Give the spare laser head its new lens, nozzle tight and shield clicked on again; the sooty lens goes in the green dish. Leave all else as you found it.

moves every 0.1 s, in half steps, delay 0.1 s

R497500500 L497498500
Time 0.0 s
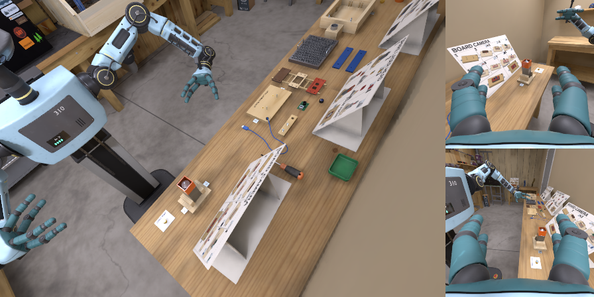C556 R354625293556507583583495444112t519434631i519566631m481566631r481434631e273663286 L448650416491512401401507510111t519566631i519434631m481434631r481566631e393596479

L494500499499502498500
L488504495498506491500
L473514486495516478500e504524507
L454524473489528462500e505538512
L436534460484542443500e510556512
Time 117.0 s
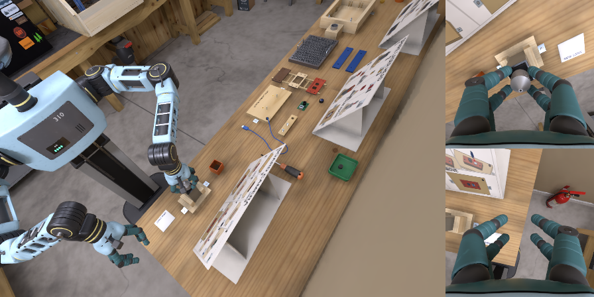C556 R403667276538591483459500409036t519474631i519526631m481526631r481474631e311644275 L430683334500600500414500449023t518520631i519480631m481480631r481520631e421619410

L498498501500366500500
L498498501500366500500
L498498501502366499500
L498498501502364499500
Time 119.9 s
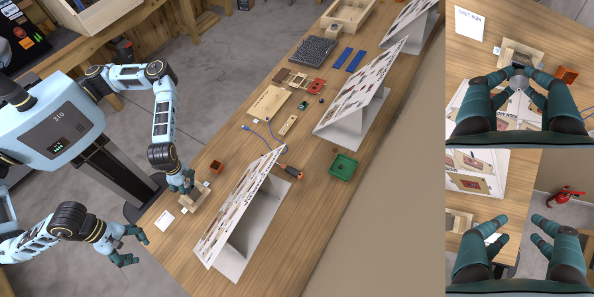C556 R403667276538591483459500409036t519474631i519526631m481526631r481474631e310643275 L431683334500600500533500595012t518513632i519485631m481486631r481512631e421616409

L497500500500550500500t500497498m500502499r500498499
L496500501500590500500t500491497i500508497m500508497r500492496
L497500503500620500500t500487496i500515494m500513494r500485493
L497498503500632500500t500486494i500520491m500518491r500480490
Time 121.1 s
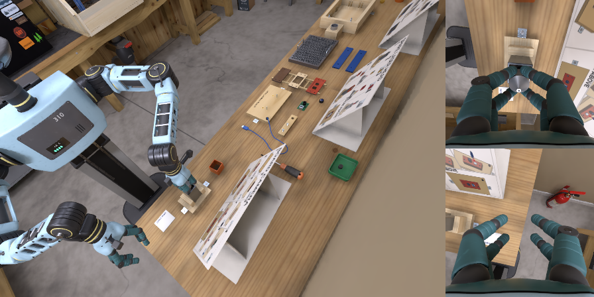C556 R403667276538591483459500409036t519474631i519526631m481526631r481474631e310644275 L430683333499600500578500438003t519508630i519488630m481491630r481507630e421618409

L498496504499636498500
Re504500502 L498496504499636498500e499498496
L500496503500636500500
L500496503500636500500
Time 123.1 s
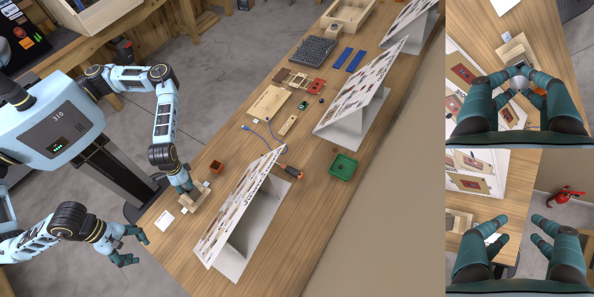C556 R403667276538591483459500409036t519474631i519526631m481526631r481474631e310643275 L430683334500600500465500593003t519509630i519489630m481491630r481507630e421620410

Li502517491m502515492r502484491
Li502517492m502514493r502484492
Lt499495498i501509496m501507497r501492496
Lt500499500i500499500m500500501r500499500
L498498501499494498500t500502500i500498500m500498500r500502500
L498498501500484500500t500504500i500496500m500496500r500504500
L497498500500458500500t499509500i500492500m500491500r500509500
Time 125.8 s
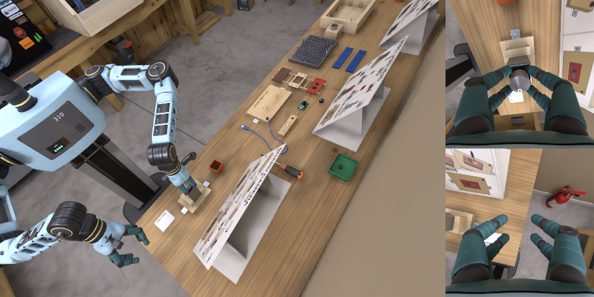C556 R403667276538591483459500409036t519474631i519526631m481526631r481474631e310643274 L430683334500600500575500433023t519520631i519480630m481480631r481519631e421618410

L498498501500366500500
L498498501500364500500
L498498501500364500500
L498498501498364501500e499492496
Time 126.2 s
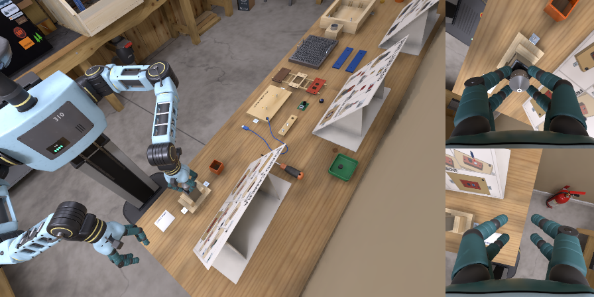C556 R403667276538591483459500409036t519474631i519526631m481526631r481474631e310643274 L430683334501600500600499506023t519520631i519480630m481480631r481519631e421618409

L498500501498366501500
L498498501498366501500
L497500503500366500500
L498498501500390500500
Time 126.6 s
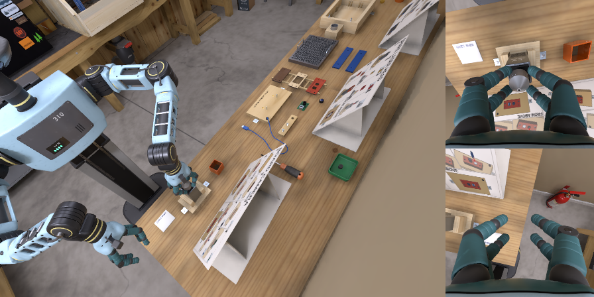C556 R403667276538591483459500409036t519474631i519526631m481526631r481474631e310643274 L430683334500600500566500575023t519520631i519480630m481480631r481519631e421617409

L498498501500430500500
L498498501
hold
hold
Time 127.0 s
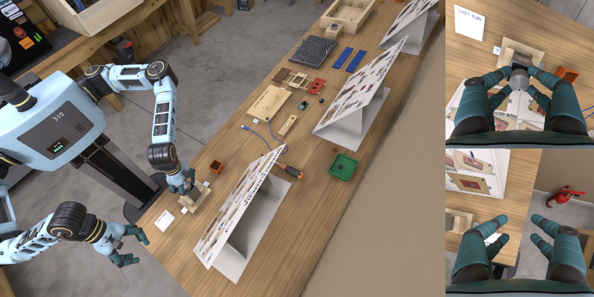C556 R403667276538591483459500409036t519474631i519526631m481526631r481474631e310643274 L431683334500600500531500595023t519520631i519480630m481480631r481519631e421617409

hold
L497500500500502500500t500495500i500504500m500504500r500496500
hold
L498498501500504500500t500495500
L497498503t500495500i500504500m500504500r500496500
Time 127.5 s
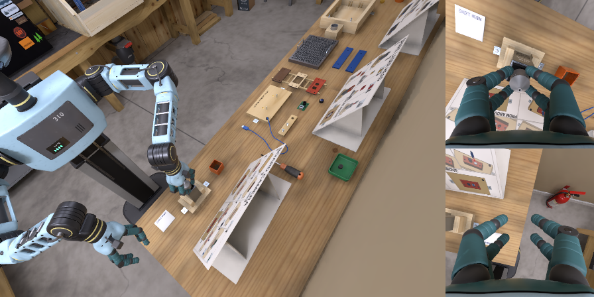C556 R403667276538591483459500409036t519474631i519526631m481526631r481474631e310643274 L430683333500600500532500595016t519516631i519483630m481483631r481516631e421617409

L497498503500506500500t500495500
L498498501500516500500t499500500i500503501m500504501r500496501
L498498501500552500500t500501500i500504501m500504501r500496501
L498500501500590500500i500499500m500499500r500496500
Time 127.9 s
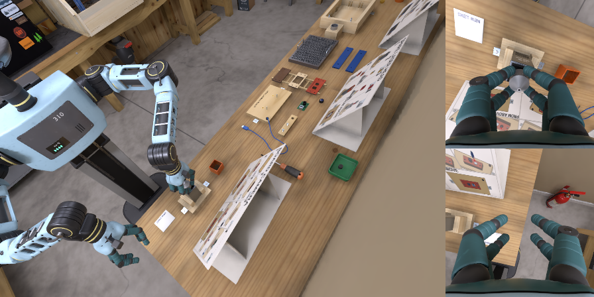C556 R403667276538591483459500409036t519474631i519526631m481526631r481474631e310643274 L430683334500600500538500593011t519513631i519486631m481486631r481513631e421617409

L498500501500618500500t500497499i500503499m500503499r500497499
L498500501500632500500t500492497i500511495m500511495r500490495
L498500501500636500500t500488495i500518492m500518492r500483492
L497500503499636498500t500488495i500520491m500519491r500481491
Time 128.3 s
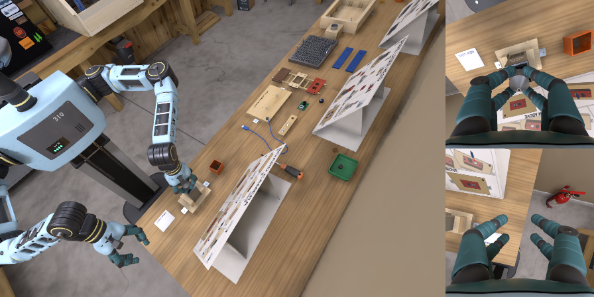C556 R403667276538591483459500409036t519474631i519526631m481526631r481474631e310643274 L431683333500600500587500549008t519511630i519487631m481488631r481510631e421618409

L497498503499636498500
L497498503499636498500i500519491r500486493e499496496
L498498504502636499500r500485492
L500498503502636499500
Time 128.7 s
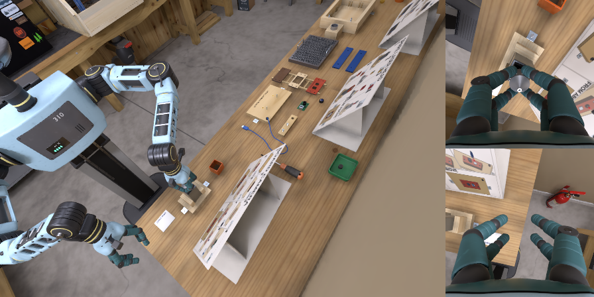C556 R403667276538591483459500409036t519474631i519526631m481526631r481474631e310643274 L430683333500600500598500482005t520510630i519488630m481491630r481507630e421618409

L500498503500636500500
L500498503500636500500
L500498503499636498500
L500498503499636498500
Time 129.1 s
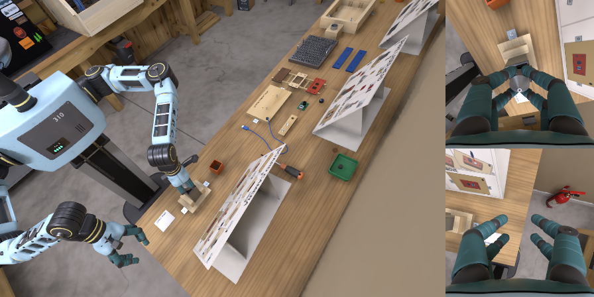C556 R402667276538591483459500409036t519474631i519526631m481526631r481474631e310643274 L430683333500600500547500412005t520510630i519488630m481492630r481507630e421618409

L500498503500636500500
L500498503500636500500
L501498502500636500500
L501498502498636501500
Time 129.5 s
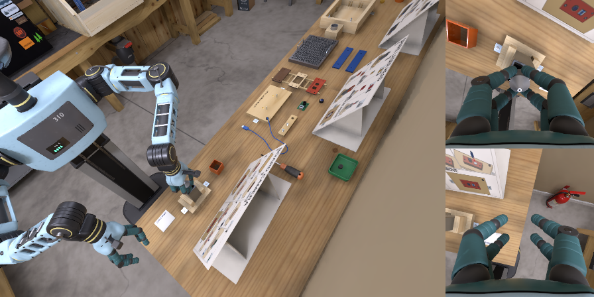C556 R402667276538591483459500409036t519474631i519526631m481526631r481474631e310643274 L430683334500600500470501405005t520510630i519488630m481492630r481507630e421619409

L501498502498636501500e499496498
L500498500500636500500
L500498500500636500500
L500498500500636500500
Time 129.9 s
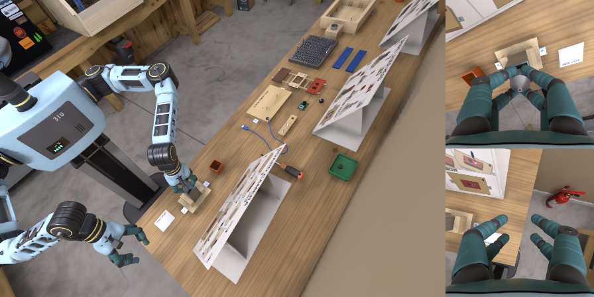C556 R402667276538591483459500409036t519474631i519526631m481526631r481474631e310643274 L430683334500600500411500454003t520508629i519489630m481494629r481508630e421619409

L500498500500638500500
L499498498500638500500
L496496498500638500500
L494496499500638500500
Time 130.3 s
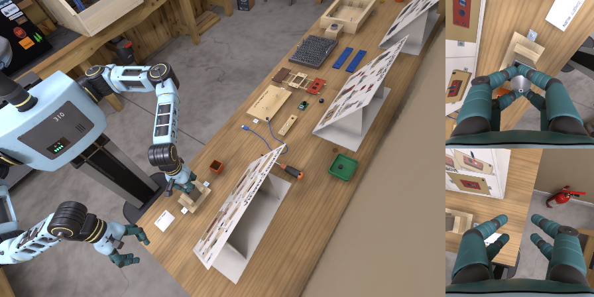C556 R403667276538591483459500409036t519474631i519526631m481526631r481474631e310643275 L431684334500600500405500531000t522502627i519489630m481501626r481508630e421620410

L496494501500638500500t497498499i500519491m500505497r500481491
L496498501500464500500
hold
hold
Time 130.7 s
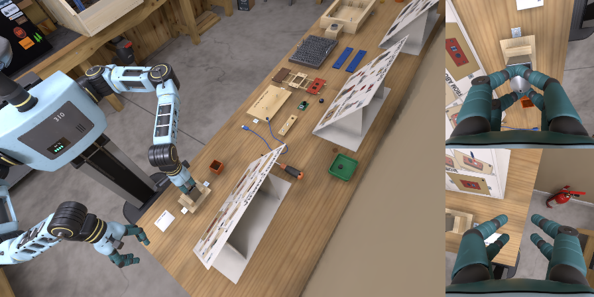C556 R403667276538591483459500409036t519474631i519526631m481526631r481474631e310643274 L431684334500600500423500564000t522500627i519490630m481503625r481510631e421620410

Lt497496499i500518492m500507497
hold
Lt498496499i500514494m500506498r500487493
Lt498510502i500498499m500489503r500504499
Lt498527503i500477501m500468505r500525501
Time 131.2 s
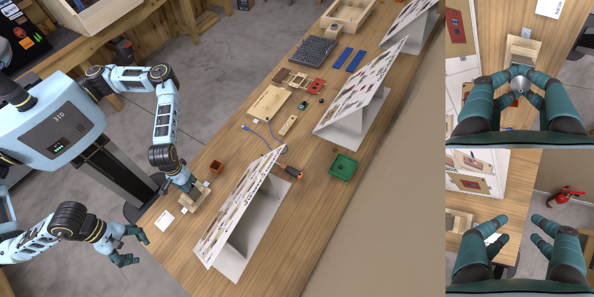C556 R403667276538591483459500409036t519474631i519526631m481526631r481474631e310643274 L431684334500600500411500545000t522503628i519492630m481500627r481506630e421620409

Lt498534503i500468501m500460505r500534501
Lt498533501i500465500m500455504r500533500
Lt498516499i500479499r500518499
Lt499505499i500493499m500491499r500506499
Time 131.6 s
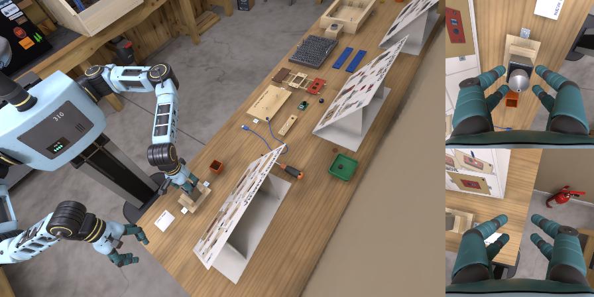C556 R402667276538591483459500409036t519474631i519526631m481526631r481474631e310643275 L430684334500600500410500544055t520536632i519465632m481467632r481535631e421620409

Lm500501500r500501500
L498488504i500502500
L498468504
L499454506499496498500
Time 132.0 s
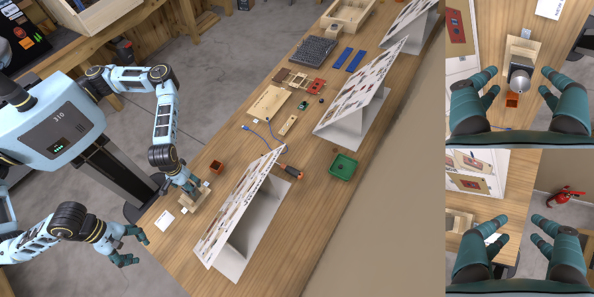C556 R403667276538591483459500409036t519474631i519526631m481526631r481474631e310643274 L430683334500600500410500544067t519541631i519458631m481458631r481541631e421620409

L505452512497486497500
L515462531494466492500
L534476560490438488500
L549490584483416483500
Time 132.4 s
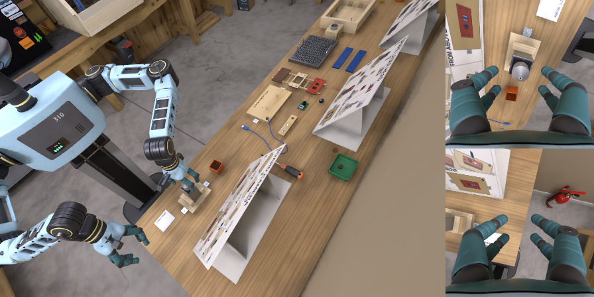C556 R403667276538591483459500409036t519474631i519526631m481526631r481474631e310643274 L432676335502600499407502537066t519541631i519459631m481459631r481541631e422617413

L560508601478402482500
L561526605472396484500e491508619
L560544604467394485500
L553562593464394488500
